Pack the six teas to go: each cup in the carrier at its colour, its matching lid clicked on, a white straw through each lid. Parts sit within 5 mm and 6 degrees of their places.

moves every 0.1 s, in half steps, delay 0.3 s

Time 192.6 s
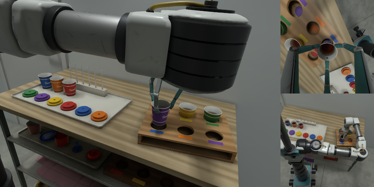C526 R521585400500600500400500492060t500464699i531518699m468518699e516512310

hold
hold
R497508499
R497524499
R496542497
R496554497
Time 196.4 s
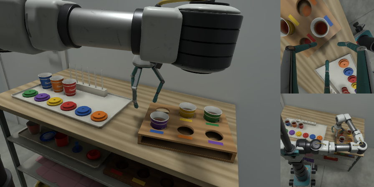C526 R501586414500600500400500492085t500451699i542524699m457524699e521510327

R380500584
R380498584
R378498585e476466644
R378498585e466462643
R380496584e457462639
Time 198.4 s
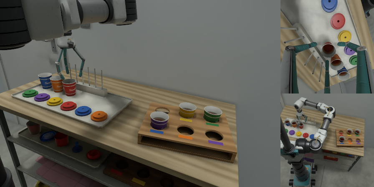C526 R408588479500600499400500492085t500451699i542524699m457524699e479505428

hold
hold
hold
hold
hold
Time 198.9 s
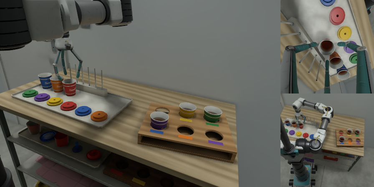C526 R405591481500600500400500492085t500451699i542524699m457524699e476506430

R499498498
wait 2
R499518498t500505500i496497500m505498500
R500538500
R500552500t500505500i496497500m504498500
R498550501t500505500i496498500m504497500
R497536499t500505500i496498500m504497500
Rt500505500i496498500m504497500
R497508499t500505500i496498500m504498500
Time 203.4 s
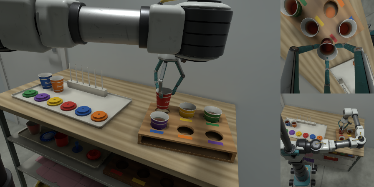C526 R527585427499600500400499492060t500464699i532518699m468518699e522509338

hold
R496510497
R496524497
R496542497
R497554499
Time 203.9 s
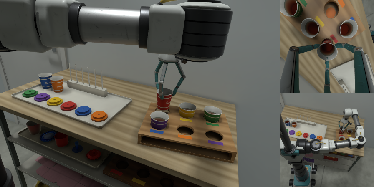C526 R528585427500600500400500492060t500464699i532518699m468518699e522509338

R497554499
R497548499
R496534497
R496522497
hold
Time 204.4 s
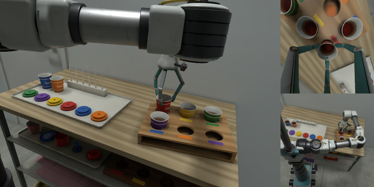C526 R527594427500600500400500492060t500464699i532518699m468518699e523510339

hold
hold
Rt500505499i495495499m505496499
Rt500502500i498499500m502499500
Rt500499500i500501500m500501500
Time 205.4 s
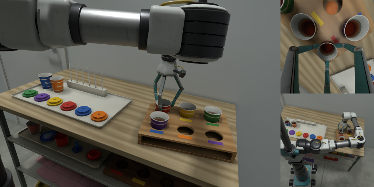C526 R527599427500600500400500492062t500462699i533518699m467518699e523511339

Rm492505500
hold
hold
hold
R496496497
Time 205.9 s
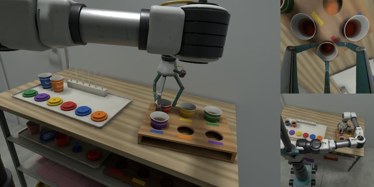C526 R527599427500600500400500492082t500452699i541524699m459523699e523511339

hold
hold
R497496499
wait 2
R497476499
R493456499
R467438511e503488505
R435434527e503486521
R403444543e507484544
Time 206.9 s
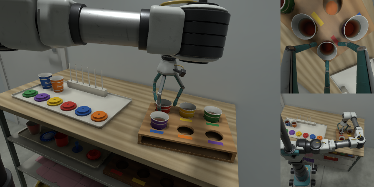C526 R527597427500600500400500492085t500451699i543524699m457524699e523511339

R381460553e502486561
R369474557e502488572
R365484558e499488583
R363490559e495488590
R361494560
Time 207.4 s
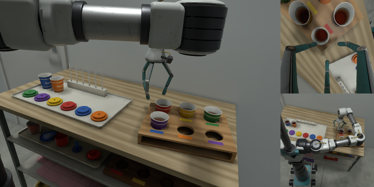C526 R512587434500600500400500492085t500451699i543525699m457524699e523508344

R361496560
R361496560
R361498560
R361498560e467488613
R362498561
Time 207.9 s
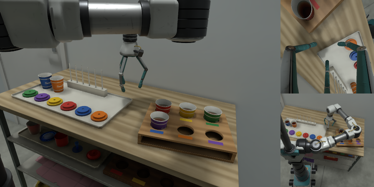C526 R488586445500600500400500492085t500451699i543525699m457524699e521505363

R362498561
R363500559
R361498560
R361498560
R361498560e425494607
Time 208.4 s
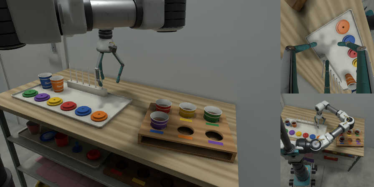C526 R458586459500600500400500492085t500451699i543525699m457524699e514503387

R363498559e416498604
R364498560e411496598
R361498560
R361498560
R361500560
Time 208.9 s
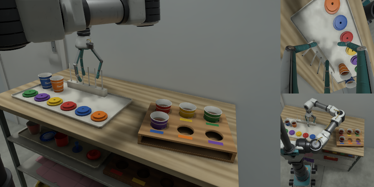C526 R434586469500600500400500492085t500451699i543525699m457524699e499503410

R363502559
R363504559
R368508556
R385514549
R410518539
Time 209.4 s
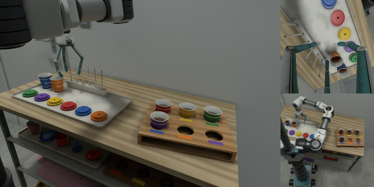C526 R404586483500600499400500492085t500451699i543525699m457524699e477503429

R445518524
R472516511
hold
hold
hold
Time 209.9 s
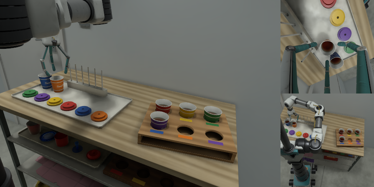C526 R385590491500600499400500492085t500451699i543525699m457524699e457506439

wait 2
R497518499t500505500i496498500m505498500
R497538499
R497554499t500505500i496498500
R497552499t500505500i496498500m504497500
R497538499t500505500i496497500m504497500
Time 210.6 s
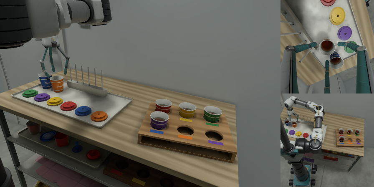C526 R384591491500600500400500492084t500452699i542524699m458524699e456507439

R496522497t500505500i496497500m504497500
R496510497t500505500i496497500m504498500
R496506497t500505500i496498500m504498500
Rt500499500i495498500m504498500
R499500498t500501500i499500500m501499500
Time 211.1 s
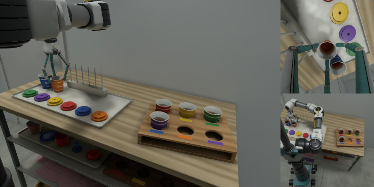C526 R384600492500600500400500492068t500460699i536520699m465520699e455512439

R501484497t500505499i494497499m506497499
R508466493t500509498i491495498m509495498
R533450477t500507499
R564446459i490494498m510494498
R596450442
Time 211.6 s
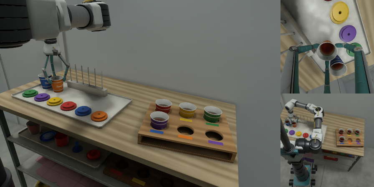C526 R384601491500600500400500492064t500462699i533519700m467519699e455512439

R614458433t500506499
R622464427i491495498e620474432
R624468426e621474421
R624470423
R624472423
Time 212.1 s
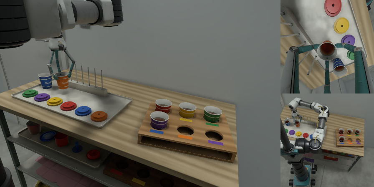C526 R398592484500600501400500492061t500464699i532518699m468518699e470507433

R624474423
R625476425
R625476425
R626478422
R626478422e580496372
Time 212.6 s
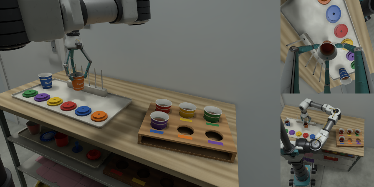C526 R423586470499600501400499492061t500464699i532518699m468518699e494503416

R627478424e572494370
R625478425
R624480423
R624480423
R624480423
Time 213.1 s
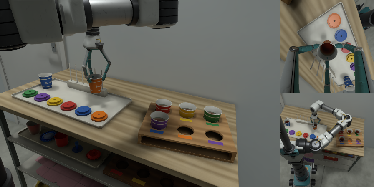C526 R449582455499600501400499492060t500464699i532518699m468518699e512502392

R624480423
R625480425
R627482424
R627482424t500507499m508496499
R627482424
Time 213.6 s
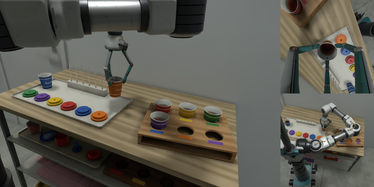C526 R475579441499600501400499492060t500464699i532518699m468518699e521504364

R627484424
R626486422
R626486422
R626486422
R627488424e482516427
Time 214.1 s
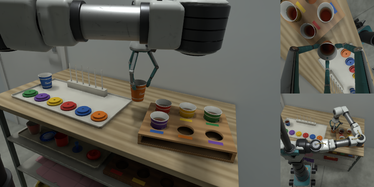C526 R502576426499600500400499492060t500464699i531518699m468519699e523507339

R627490424e484518438
R627494424
R627496424
R626498422
R626504422
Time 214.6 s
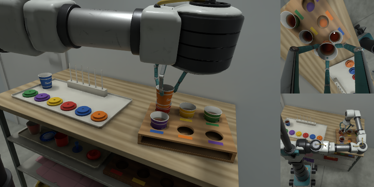C526 R525574413499600500400499492060t500464699i531518699m468519699e520511323

R624512423
R620522428
R610532431
R585542447
R557548463
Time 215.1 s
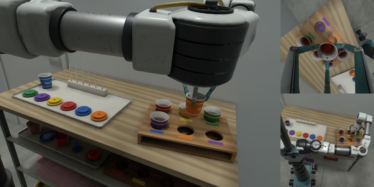C526 R554575397499600500400499492060t500464699i531518699m468519699e518512315

R528540480
R510526490
R502512495
R499504498
hold
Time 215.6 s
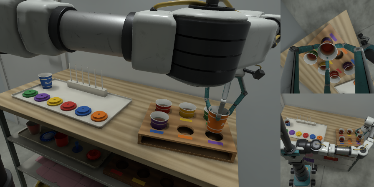C526 R570583388499600500400499492060t500464699i531518699m468519699e517511315

hold
Rt500506499i492496499m509494498
hold
hold
R497514499
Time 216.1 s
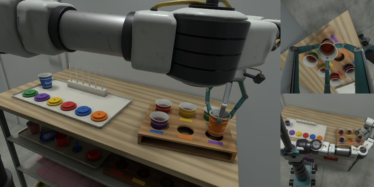C526 R572586387500600500400500492060t500464699i531518699m468519699e517511315

R497534499
R497556499
R496564497
R496554497
R496538497
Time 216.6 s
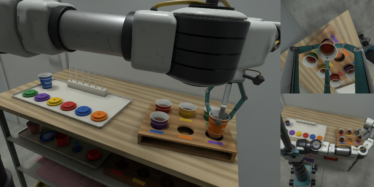C526 R572588387500600500400500492060t500464699i531519699m468518699e517511315

hold
hold
hold
hold
Rt500505499i494496499m507497499
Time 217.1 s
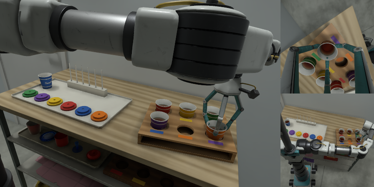C526 R572598387500600500400500492060t500464699i531519699m468518699e518511316

Rt500502500i498499500m502499500
Rt500499500i501500500m499500500
Rt500498500i501501500m499500500
Rt500498500i502501500m498501500
Rt500498500i502501500m498501500
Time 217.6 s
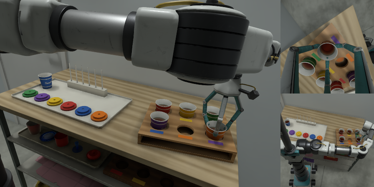C526 R572599387500600500400500492060t500464699i532519699m468519699e518511316

Rt500495500i505503500m495503500
Rt500490500i509505500m491505500
R497496499t500491500
hold
hold
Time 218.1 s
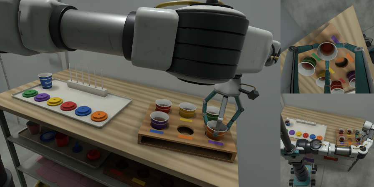C526 R572599387500600500400500492068t500460699i535520699m465520699e518511316

hold
hold
R496476497
R491456500
R468440516
R436438534
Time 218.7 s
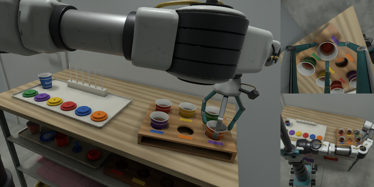C526 R572599387500600500400500492085t500451699i542525699m458524699e518511316

R405448551e501502497
R386462562e502504503
R374474566e504504511
R372480570e506500519
R370486571e510500526
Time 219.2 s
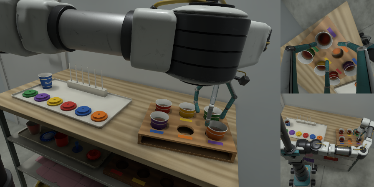C526 R562589392500600500400500492085t500451699i542525699m458524699e517511314

R370490571
R369494569
R369494569
R369496569
R367496570
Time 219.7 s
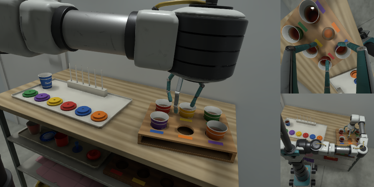C526 R537586406501600500400501492085t500451699i542525699m458524699e518511318

R367498570
R369498569
R370498571
R370498571e510494600
R370498571e504494608
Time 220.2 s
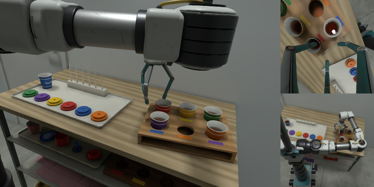C526 R513586419500600500400500492085t500451699i542525699m458524699e521511330

R370496571e499490613
R369496569
R369496569
R369498569
R369498569
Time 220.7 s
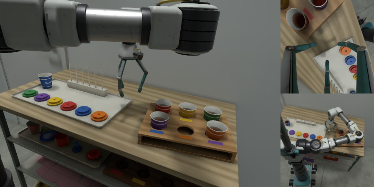C526 R488586433500600500400500492085t500451699i542525699m458524699e523510352

R369498569
R369498569e453496628
R369498569e446494624
R370496571
R369498569
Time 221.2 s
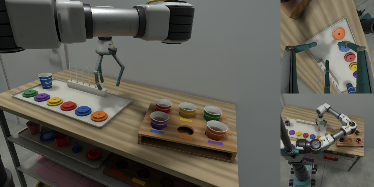C526 R462586447500600500400500492085t500451699i542525699m458524699e518509379

R370498571
R369498569
R369498569
R369498569
R370498571
